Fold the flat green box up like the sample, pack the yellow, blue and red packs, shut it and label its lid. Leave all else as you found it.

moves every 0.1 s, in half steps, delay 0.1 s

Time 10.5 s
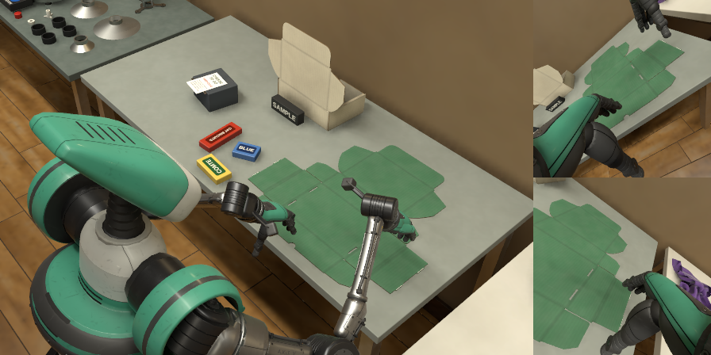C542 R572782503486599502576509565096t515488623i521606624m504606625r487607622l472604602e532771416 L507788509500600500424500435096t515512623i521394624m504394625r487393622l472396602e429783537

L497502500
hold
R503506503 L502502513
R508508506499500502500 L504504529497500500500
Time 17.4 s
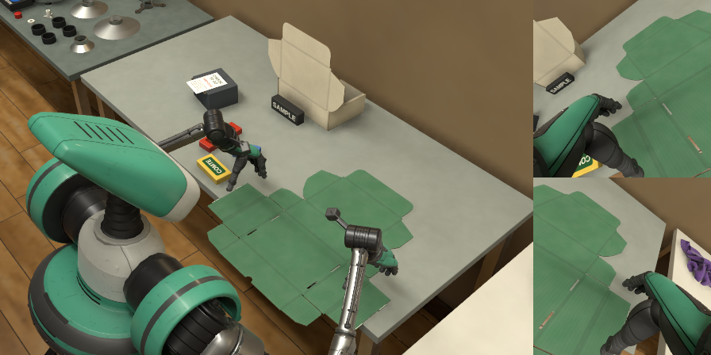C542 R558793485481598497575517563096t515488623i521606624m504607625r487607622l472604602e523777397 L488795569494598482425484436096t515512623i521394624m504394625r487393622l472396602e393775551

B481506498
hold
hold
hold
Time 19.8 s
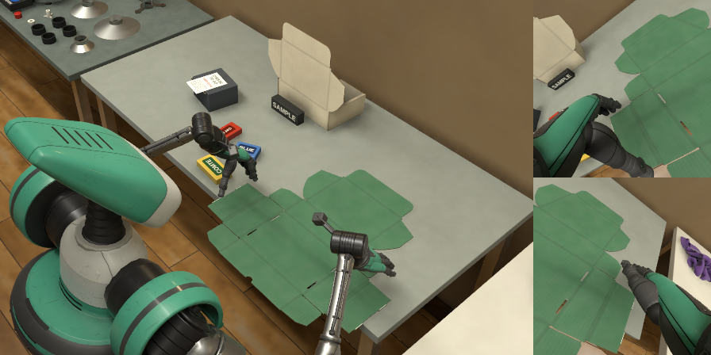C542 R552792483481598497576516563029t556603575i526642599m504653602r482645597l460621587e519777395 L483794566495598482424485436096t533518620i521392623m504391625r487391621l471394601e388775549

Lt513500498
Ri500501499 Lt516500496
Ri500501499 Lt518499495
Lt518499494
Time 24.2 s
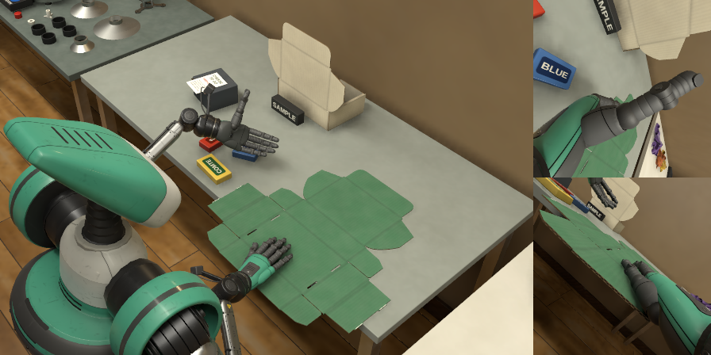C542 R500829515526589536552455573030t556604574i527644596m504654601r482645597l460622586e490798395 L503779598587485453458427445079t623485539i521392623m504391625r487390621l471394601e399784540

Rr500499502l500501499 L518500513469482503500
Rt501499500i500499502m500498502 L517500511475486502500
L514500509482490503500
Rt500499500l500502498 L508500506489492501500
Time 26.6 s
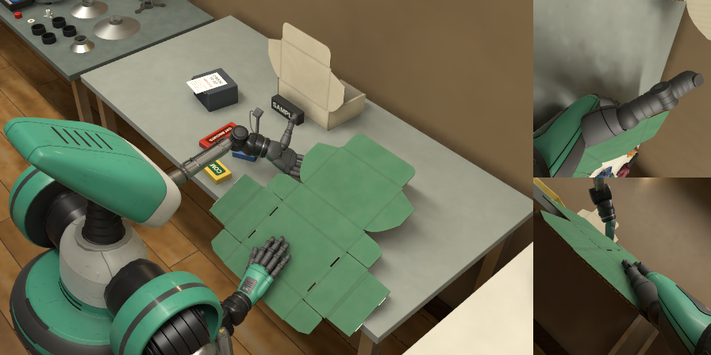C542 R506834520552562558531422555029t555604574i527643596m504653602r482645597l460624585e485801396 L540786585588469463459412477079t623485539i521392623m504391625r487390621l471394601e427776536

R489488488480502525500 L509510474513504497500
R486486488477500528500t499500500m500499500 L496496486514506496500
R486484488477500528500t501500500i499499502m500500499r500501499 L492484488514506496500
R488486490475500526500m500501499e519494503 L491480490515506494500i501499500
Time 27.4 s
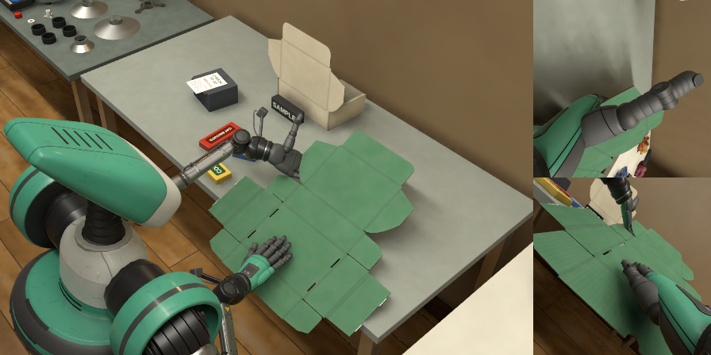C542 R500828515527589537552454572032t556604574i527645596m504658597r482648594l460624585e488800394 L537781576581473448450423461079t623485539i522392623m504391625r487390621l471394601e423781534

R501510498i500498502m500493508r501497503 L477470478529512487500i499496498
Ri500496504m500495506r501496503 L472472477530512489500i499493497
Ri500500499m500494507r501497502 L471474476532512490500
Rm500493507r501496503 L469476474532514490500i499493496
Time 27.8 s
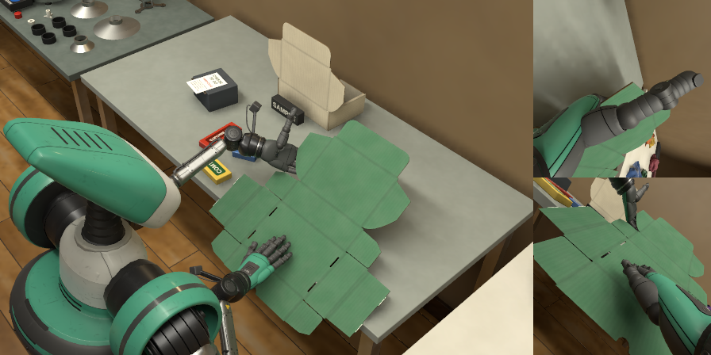C542 R500827515528588538551453572030t556604574i526642599m504657597r482647595l460624585e488799394 L531775571574480435440438450081t623485539i521387621m504391625r487390621l471394601e418784533

Ri501502497r501497501 L469480474530514489500i500498499
Rm500494507r501497502 L469482474530512489500i501503501
Ri501502496m500493509r501497501 L468486473530512489500i502503502
Ri501501496m500491511r501498501 L466488472529514487500
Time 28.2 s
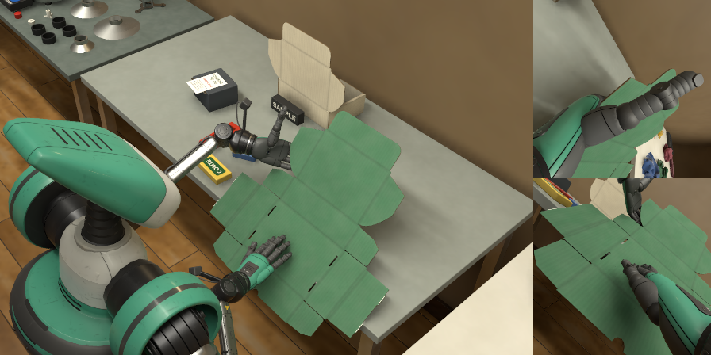C542 R500827515528588538551453572032t556604574i527642598m504658595r482648592l460624585e488800394 L523771564566491425430456444080t623485539i521390622m504391625r487390621l471394601e412787533

Rr501497502 L465490473530514486500e469510500
Ri500500497m500490513r501496504 L464496475530514486500
Ri500501500m500489514r501496505 L464498475528514485500
Rm500488515r500495506 L464502475527514486500
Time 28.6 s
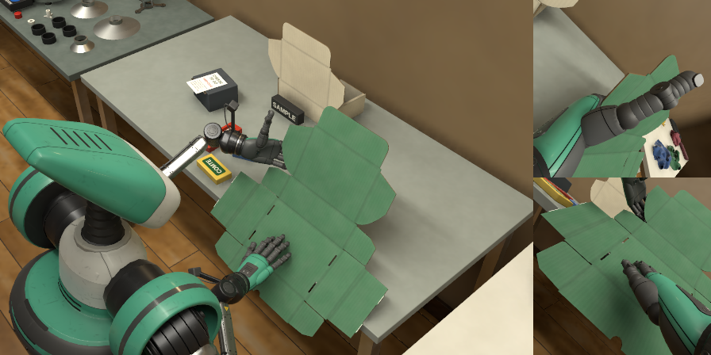C542 R500827514528588538551452572033t556604574i527644595m504659595r483647592l460624585e487799393 L515769558557502418420477445080t623485539i522389622m504391625r487390621l471394601e406789532

Rm500487515r500495506 L464506475527514486500
Rm501486516r500495506 L462508476527514483500
Rm501485517r500495507 L464508475526512485500
Rm501484517 L466510472527508489500
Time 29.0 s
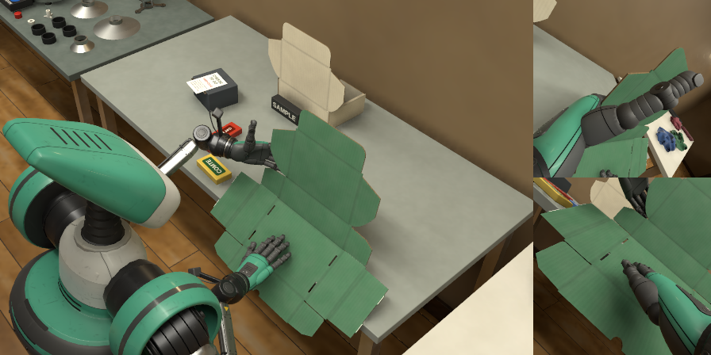C542 R500827515528588539551452572032t556604574i527644597m504658597r482646594l460624585e487799394 L506771552549514414414497450081t623485539i523388622m504391625r487390621l471394601e400792530

Rm501484517r500495507 L466514472529506490500
Rm501483517 L468518473527504489500
Rm501483517r500495507 L469524474526504491500m501500500
Rm501482517 L471530476528506492500m501501500
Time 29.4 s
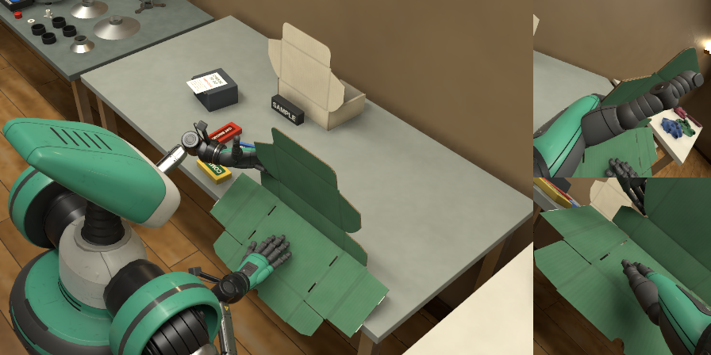C542 R500827515528588539551452572031t556604574i527644597m504656599r483645597l460624585e487799394 L498775546548529417412514454081t623485539i522388622m504389625r488389620l471394601e392795526

Rm501481517r500495506 L474532478528508492500i500502501r499501501
Rm501481517r500496504 L477534481528508492500m500503501r499503501
Rr500496504 L480536481528508492500m499505501r499505502
Rm501482516 L481538479528508492500i501502501m499506501r500506502
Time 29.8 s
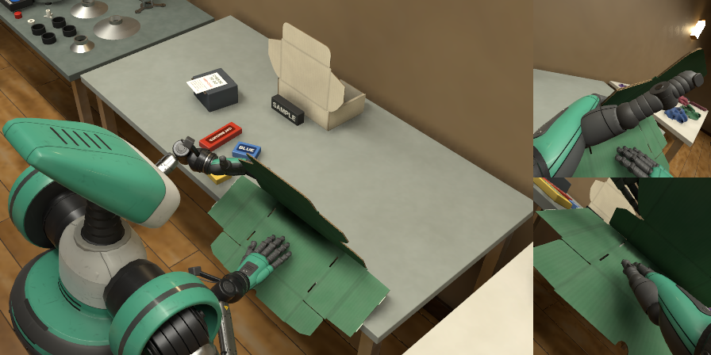C542 R500827515528588538551452572029t556604574i527644597m504653603r483643600l460624585e487799394 L492783542547542422412529463080t623485539i522390623m504390625r486390621l471394601e386797522

L485538480529508493500
Rr499499502 L487540484528506495500m501498500r502498499l497501501
Rr499499501 L489538485528506495500m501496500r502495498
Rm499487511r499500499 L490534487525504495500m502495499r502493497
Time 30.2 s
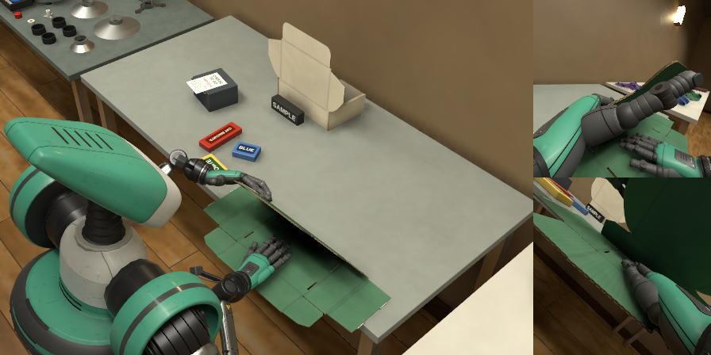C542 R500828515527589537551454573028t556604574i527644597m505649606r482642601l460624585e488799394 L489792538546556431412540475080t623485539i523391623m504389625r488390621l468395602e382798518

Rm499488510r500500499 L493530489523504498500i500501500r500498499
L495530491523504501500i500502501m500500499r499501500
Rm499489509r500502498 L498526493518504500500m499502500r499503501
Rm499490509r500503497 Li501503501m499503501
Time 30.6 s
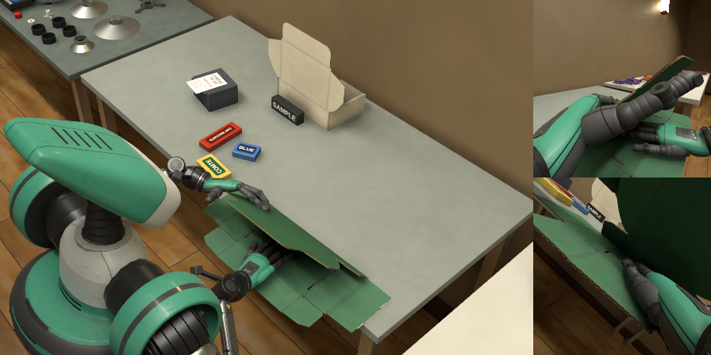C542 R500828515527589537551455573028t556604574i527644597m505649606r482642600l460624585e488799394 L488798536545566440412545484081t623485539i524390623m505388624r488389620l468395602e379799517

Rm499492508
Rm499492508 L500502500502500501500i501503501m499503501
R503512500m499492508 L500502500m499504501
Lm498505501
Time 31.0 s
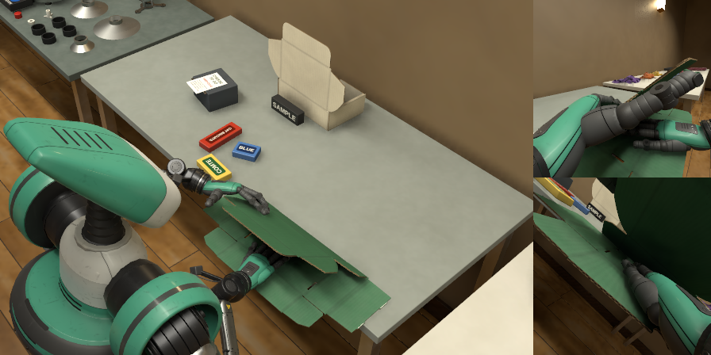C542 R500828515526589536551455573029t556604574i527644597m505651605r482645597l460624585e488799394 L488799536545567441412545485079t623485539i525392623m504390625r488390620l468395602e379799517

Rm498492508
Rm498492507 L498494499494498501500
L494482492483492502500
Rm499493507 L496470492475488502500m501502500
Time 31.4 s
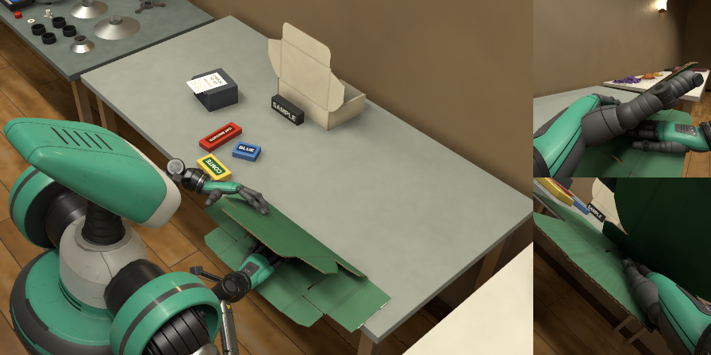C542 R500828515526589536551455573029t556604574i527644597m504651604r482645597l460624585e488799394 L487797535546564438412544480077t623485539i525394624m502392625r488390620l468395602e378799515

Rm499494506 L503466503472492503500m503500500
Rm499494506 L510462513472494503500m504498500
Rm499494506 L513462519471494504500m504497500
Rm499495505 L516462518471494507500m502497499
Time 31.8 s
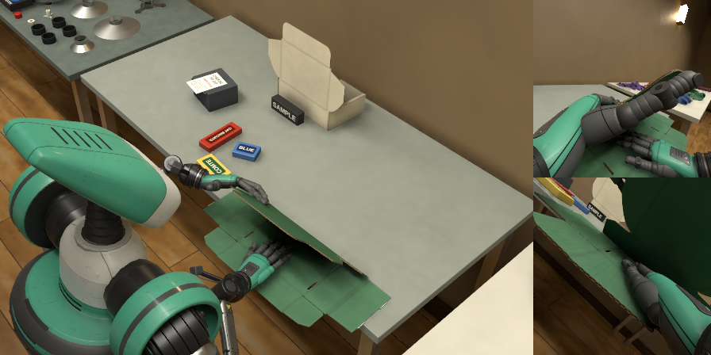C542 R500828515526589536551455573029t556604574i527644597m504652604r482645597l460624585e488799395 L489788536549550429413536466078t623485539i525394624m506390625r488390620l468395602e380799516

L517462520471492507500m499499500
L522462521470492508500m497501500
L526464522470492508500
Rm499495505 L532466524471494510500
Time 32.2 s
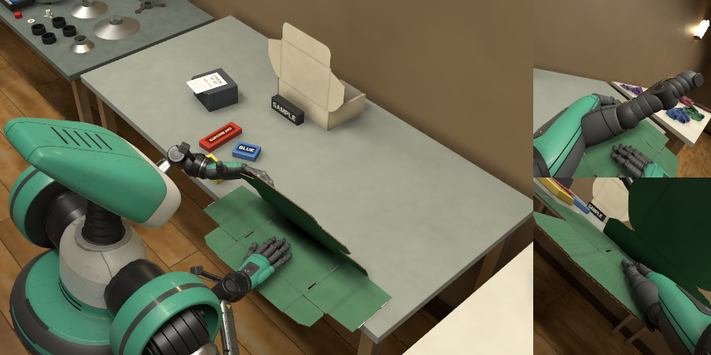C542 R500828515526590536552456573029t556604574i527644597m504652603r482645597l460624585e488799395 L493779541550536421413522455078t623485539i525394624m504390625r488390620l468395602e385798521

L534466528470494508500
L525474539470494508500l499501500
L508490559474496509500
Rm499496505 L493502577478496508500
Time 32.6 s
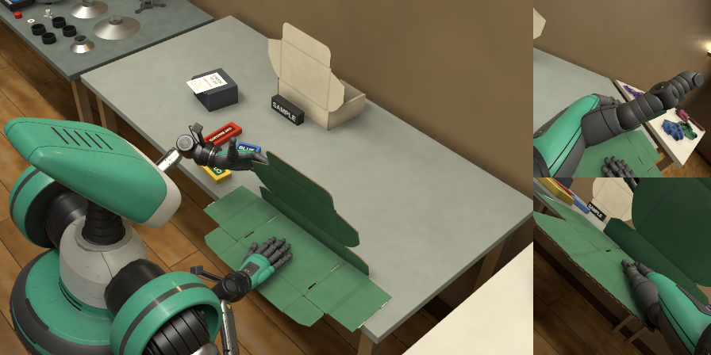C542 R500829515526590536552456573030t556604574i527644596m504653603r482645597l460624585e488799395 L498774549551522417414505449078t623485539i525394624m504390625r488390620l467396602e392795527

Ri499499500 L486506582478496508500l500500501
R504500498496500505500 L476506579482498506500l501501501
R508486494492500506500i499499501m499496504 L460502573
R512470489487500510500i500500501 L450500563l500499500
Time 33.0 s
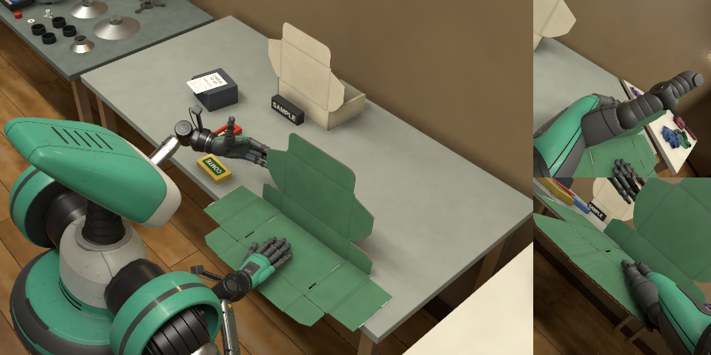C542 R501827514524591534552458574029t556604574i526643597m505652604r482645597l460624585e489799395 L492774567552513415415495447078t623485539i525394624m504390625r488390620l468397603e393790533

R515452489483500514500m498497503 L457500545
R515442492482502519500m500501499 L461504528500498500500
R514440496481504523500m501503496e532488540 L455508520498496499500
R511442499480508525500m501504496e527488551 L442516507498492496500
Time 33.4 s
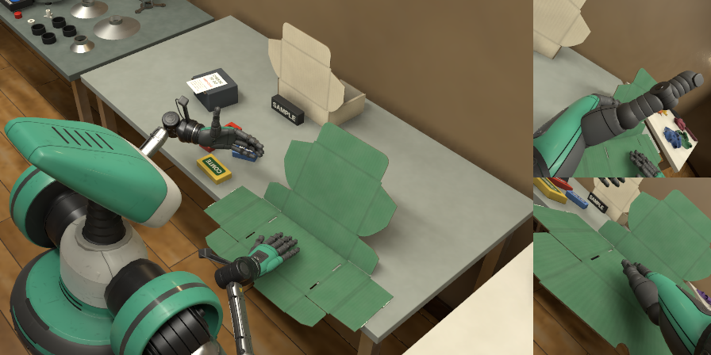C542 R503816512512597522557476578028t556604574i526643597m504651605r482645597l460624585e496797400 L483775574553513416416496446078t623485539i525394624m504390625r488390620l467396603e389789535

R512444502478510523500 L432524485496486492500
R510446503477510525500 L430530465495484491500
R510446503478510526500 L435532453494484492500
R513448503480510525500 L446530452495486493500
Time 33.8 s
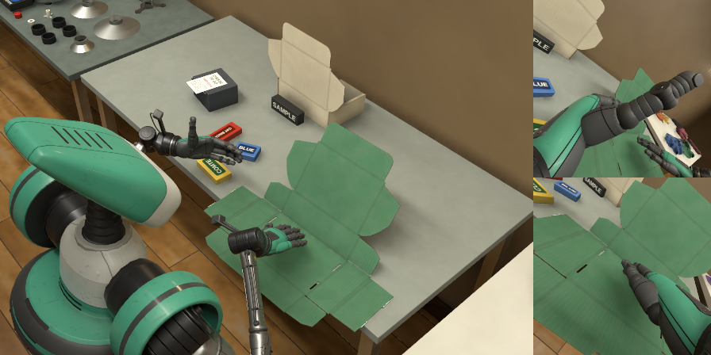C542 R505805512494600505565500576030t556604574i526643597m504654602r482645597l460624585e499794414 L469781568563507423423499437078t623485539i525394624m504390625r488390620l467397603e376796520

R513452503482510522500e520476561 L458524460497488495500
R510460503485508518500e527470549 L473514473497492495500
R507470504487506513500e524472533 L489506488
R504480501491504508500e516480521
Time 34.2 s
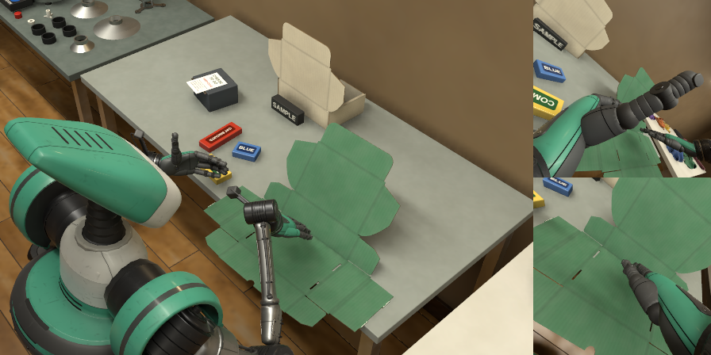C542 R506796512480598494568518571030t556604574i526643597m504653602r482645597l460624585e504788424 L462784562568503427427500432078t623485539i525394624m504390625r488390620l467397603e371799509

R503490500496502505500
L500500500
hold
hold
Rt502499501i500499501
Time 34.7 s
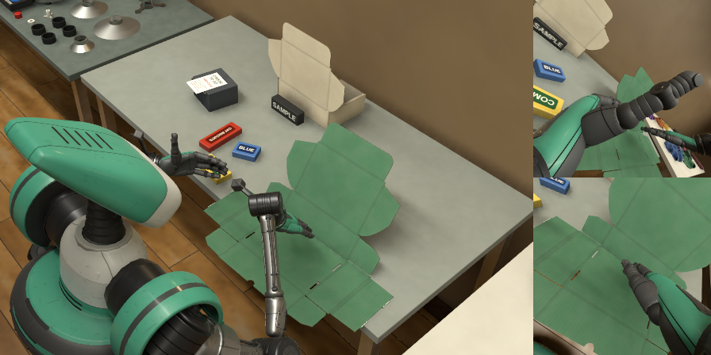C542 R506794512478597492568521570030t556604574i526643597m504653602r482645597l460624585e505787426 L462784562568503427427500432078t623485539i525394624m504390625r488390620l467397603e371799509

Rt517484510i499492509m500495505r500498502
Rt522456528i497481517m500485513r502490510l501498502
Rt503427543i496473521m500469520r503483515l505492509
Rt462410542i496474517m500461517r505468520l509486514
Rt441423524i497482510m500469510r503477514l510485512
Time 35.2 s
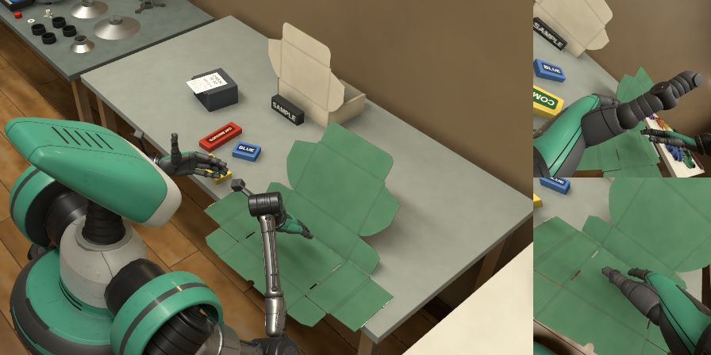C542 R506795512478597493568521570060t573551609i523621617m504631620r484632609l464618592e505787425 L462784563568503427427500432078t623485539i525394624m504390625r488390620l467397603e371799509

Rt451454506i499488505m500483503r502483508
Rt475478497r501491503l503495503
Rt491493498
hold
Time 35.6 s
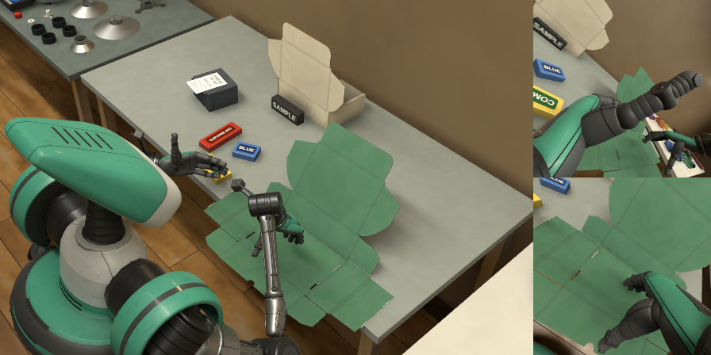C542 R507795512478597493568521570096t517490624i521605624m504607625r487609621l472601604e505787425 L462784563568503427427500432078t623485539i525394624m504390625r488390620l467397603e371799509

hold
Lt491513527i496500500m500504500r500503501l505499499
Lt470523554
Lt442526568r500503501
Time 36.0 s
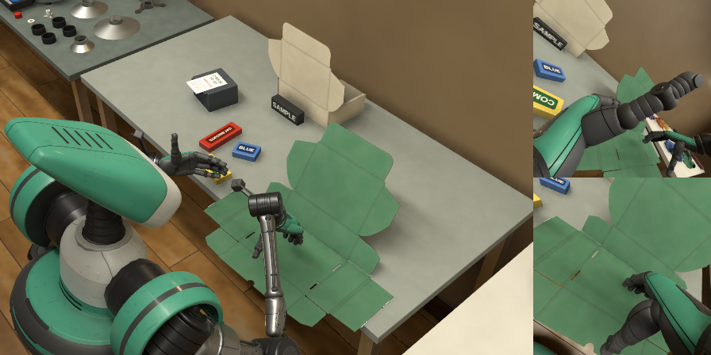C542 R507795512478597493568521570096t515488623i521605624m504606625r488607621l473601604e505787425 L462784563568503427427500432084t620492554i523394624m504392625r488391621l470397603e371799509

Lt416517556l501498499
Lt420505532l501498499
hold
Lt476497502
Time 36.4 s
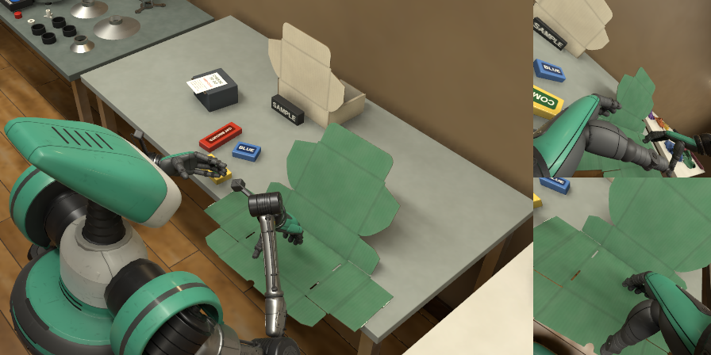C542 R507795512478597493568521570096t515488623i521605624m504606625r488607621l473601604e505787425 L462784563568503427427500432096t529514622i521394624m504394625r488393621l471396602e371799509

Lt493499500
hold
hold
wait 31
R502500504496498505500e506490508 L489508488
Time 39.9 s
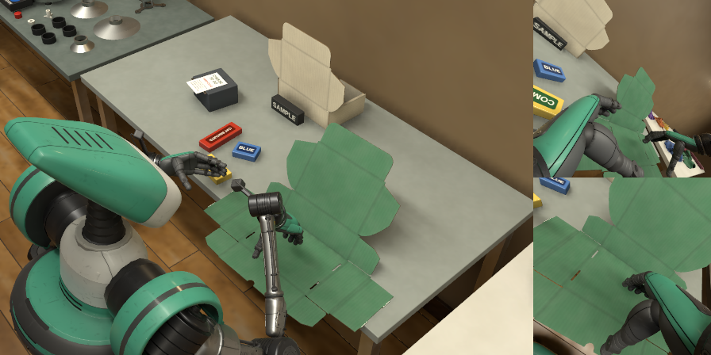C542 R507795512478597493568521570096t515488623i521605624m504606625r488607621l473601604e505787425 L462784563568503427427500432096t515512623i521394624m504394625r488393621l472396602e371799509

R507500511491498508500e516480518 L476518472500498500500
R510500516484496513500e523468529 L462526458498496499500
R515502520480494517500e526460535 L451534446498494496500
R518500523478494521500e526452540 L445542441498494496500e461494416
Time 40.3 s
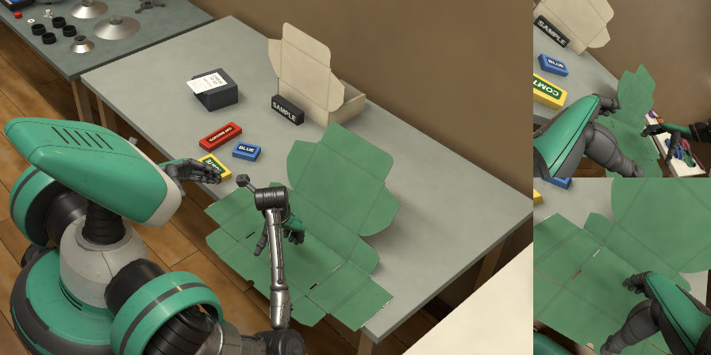C542 R508795514471594483564532570096t515488623i521605624m504606625r488607621l473601604e509781431 L456789556570503428428500430096t515512623i521394624m504394625r488393621l472396602e366800497

R518502523475494524500e523448545 L446552440497494497500e441476427
R518502525475494524500e517444548 L451562446498494499500e440470444
R518502525475494524500e513442550 L459574453498496499500e451472459
R516502524478494521500e507442548 L472582461498498499500e467480480
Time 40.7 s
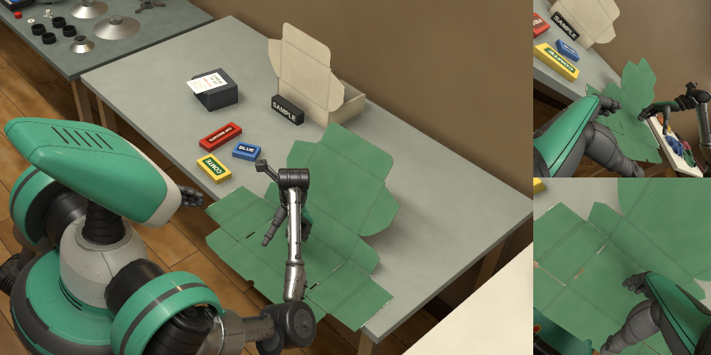C542 R511795519457583464553555564096t515488623i521605624m504606625r488607621l473601604e513769442 L445801544573501432432500427096t515512623i521394624m504394625r488393621l472396602e354795483

R516502521479496519500e501444545 L490586465e484490492
R513502516484496516500e496452539 L509576461e499498494
R509504510490498509500e495466527 L527562452500502500500e501500498
R506514505496500505500e498482512 L546540445500504500500e507502495
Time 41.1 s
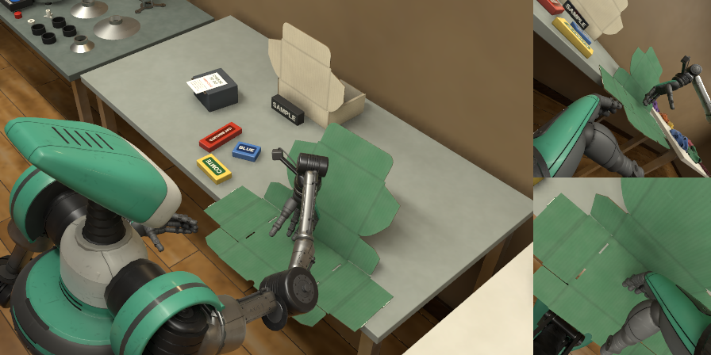C542 R513795523448570451542571557096t515488623i521605624m504606625r488607621l473601604e512758451 L445818535574500432432500426096t515512623i521394624m504394625r488393621l472396602e353793482

R503530500e504496498 L558522436502506501500e508504496
R501536498e506500492 L569506430502508501500e503502503
R501536498e508500494 L573500428500510500500e506506505
R500522500 L574498429500510500500
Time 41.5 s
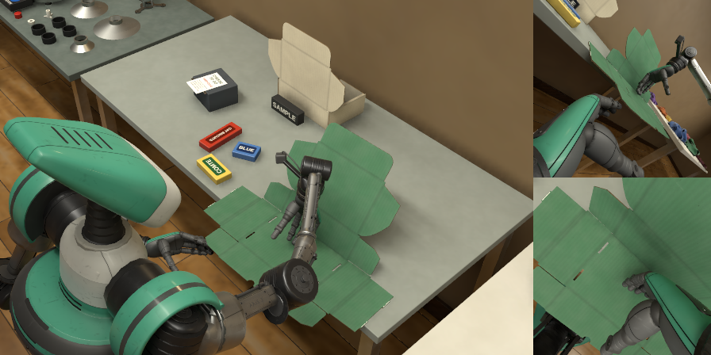C542 R514801523447569451541572556096t515488623i521605624m504605625r488606622l473601604e514757450 L458823520570500428428500430096t515512623i521394624m504394625r488393621l472396602e354794482

L573498431502510501500
Rm500505499r500504499 L569496435502510501500e522512508
Ri500502500m500506499r500505499 L563496443500510500500e515510523
Rm500507499r499506499 L550498456499508502500e512508520
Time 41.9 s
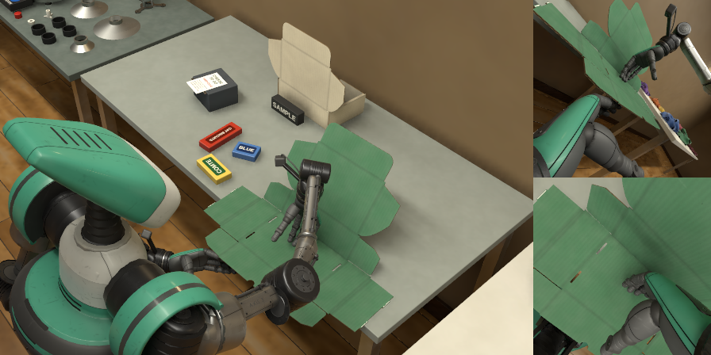C542 R514802523448570452542570557096t515488623i521604624m504602626r488603622l473601604e514757449 L473822505564500423423500436096t515512623i521394624m504394625r488393621l472396602e359797483

Rm500508499r499507499 L536498470e514508509
L518498484502502501500
Ri500503499m500509499r500508498
L502500501500500500500
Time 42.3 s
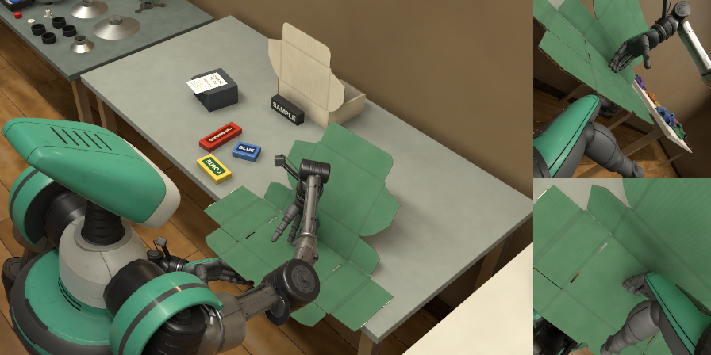C542 R514801523448571452542570557096t515488623i521605624m504603626r488604623l473601604e514757449 L479822499561500421421500439096t515512623i521394624m504394625r488393621l472396602e361798485

Rm500510498r500509498
Ri499502499m500510498r500509497
Rm500511498r499510497
hold
Ri500501500m500512498r499511497
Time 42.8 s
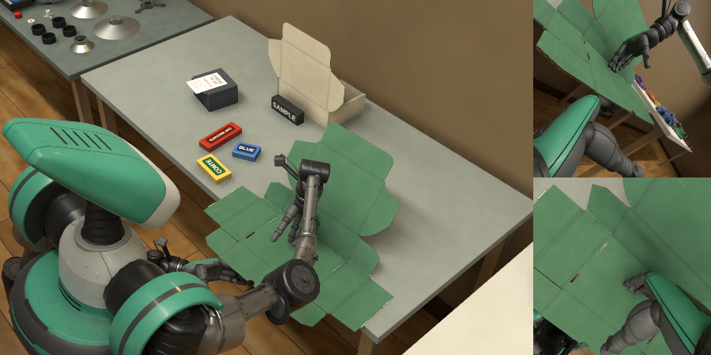C542 R514801523448571452542570557096t515488623i520605624m504604626r487604622l473601604e514757449 L479822499562500421421500438096t515512623i521394624m504394625r488393621l472396602e361798485

Ri501501500
Rm500513498
Rr500512496
Rm500513497
hold
Rm500514497r500512496 L502496501
R501516498r500513495 L503472497502500501500
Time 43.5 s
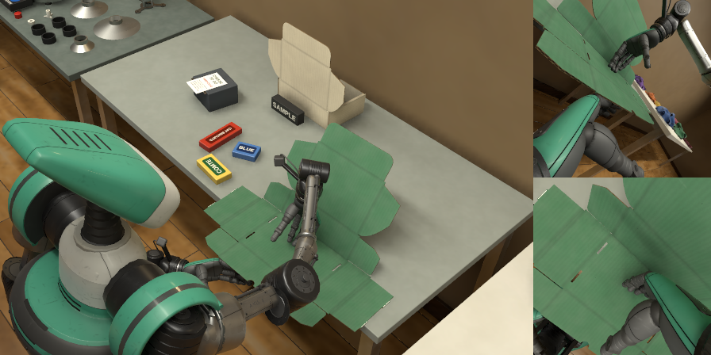C542 R514801523448570452542570557096t515488623i521605624m504605625r487605622l473601604e514757449 L479822499562500421421500438096t515512623i521394624m504394625r488393621l472396602e361798485

R501520498m500514497 L504446495503500503500
Rm500515497 L506436499505502504500
Rr500514495 L509436505506502508500
Rm500516497r500515495 L517442511504494517500
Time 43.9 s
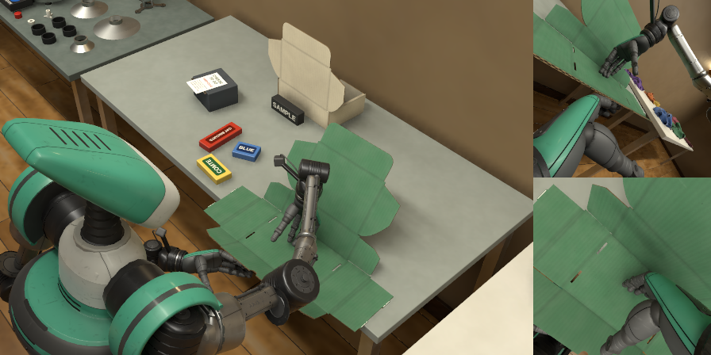C542 R514801523448571452543570557096t515488623i521605624m504604625r488605622l473601604e514757449 L480810499561505421421499439096t515512623i518395624m504394625r488393621l472396602e355796490

Rm500517497 L526444516502486523500e479482566
Rm500517496r500515494 L533448520498486524500i504499500e505498535
Rr499515494 L539454525493486528500i504499500e530518504
Rm500516496 L543466530488486529500i504499499m502498500e551530488
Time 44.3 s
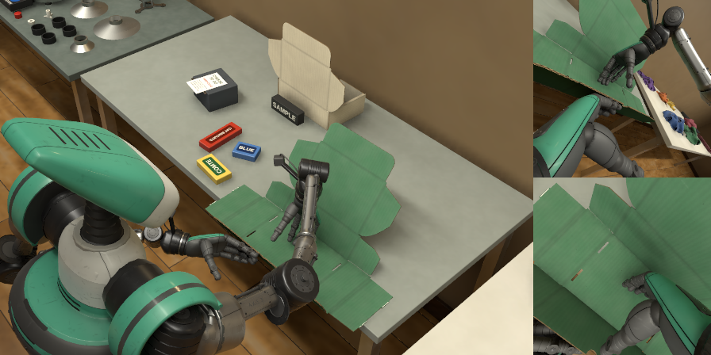C542 R514801523449571452543570557096t515488623i521605624m504606625r488607621l473601604e514757449 L486799502566515427429483432096t515513623i521395625m502395625r488393621l472396602e355795498

L544478534483486530500e564534483
L542488535479488529500i501498499m503497500
L540494533476490529500i499496499
R498524493503500500500m500515497 L537500534473494529500i498496499m503494499
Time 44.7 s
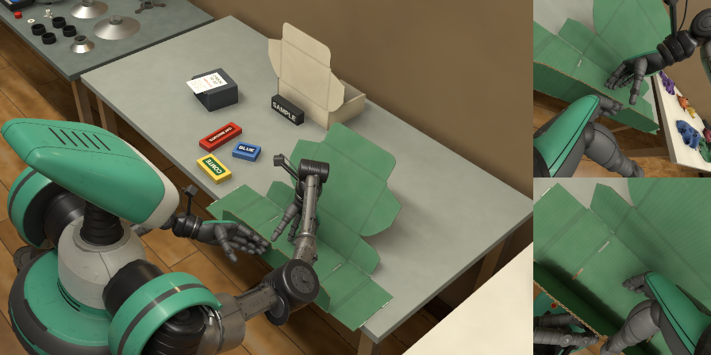C542 R514801523449571452543569558096t515488623i521605624m504607624r488608621l473601604e514757449 L494795508570518431442458431096t515512623i523397625m504398627r488393621l472396602e369801496

R496528489514500493500r499512496 L536506532470496527500m502493498
R496530486519498490500 L530508530471498525500m501492498
R495530488519498490500 L525510526471498525500m500491498
R495530488519500490500m500515498r499511496 L519512518479498519500
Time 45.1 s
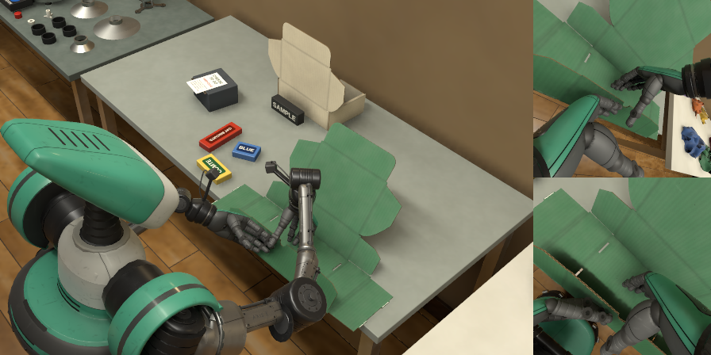C542 R513803521458583464550554567096t515488623i521605624m504606625r487609621l473601604e518763439 L499794513569515429453435440096t515512623i521396625m507397626r488393621l472396602e382803502

R495530488520500488500 L509512510m498491497
R495530488520500488500r500508497
R495528488519498490500m499517497 L502510504499502502500m498491497
R495524491511498496500r501492503 L488504493508502494500m497490497
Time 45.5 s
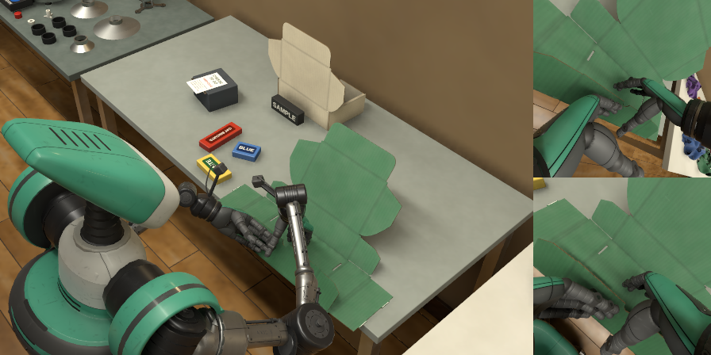C542 R512806520470593480556534576096t515488623i521605624m504606626r487618618l473602604e521769427 L500794514568515429455432442096t515512623i521396625m506396625r488393621l472396602e384803503

Rm499517496r500489504 L468498482520500485500m496490497
L454498474527500481500m497493498
Rm500516496r500495501 L445506475526500478500
Rm500513497 L430518484526504478500m499498500
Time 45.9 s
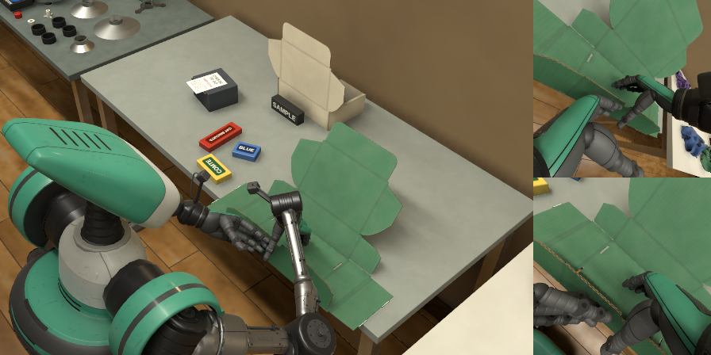C542 R511806520471594483556531577096t515488623i521605624m503610624r487608622l473602604e521769426 L491793509571518432447450432096t515512623i521396625m502388623r488393621l472396602e369801496

Rm500511498 L418526492526506478500m500502501
Rm500509499 L440522497517506486500m501505502
Rt499500500m500508499 Lm502506502
Rm501506499 L500506503
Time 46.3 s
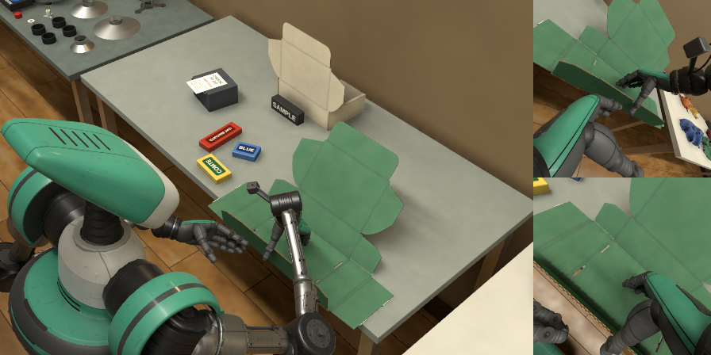C542 R511806520471594483556531577096t516488623i521605624m503613624r487607621l473602604e521769425 L479796508570520432440466428096t515513623i521396625m503391625r488393621l472396602e352793493

Rt499500500m501504500
Rm501503500 Lm500501500
Rm500502501 L502502501500500500500
Rm500500501
Rm500499501
Rt498500500m500498501
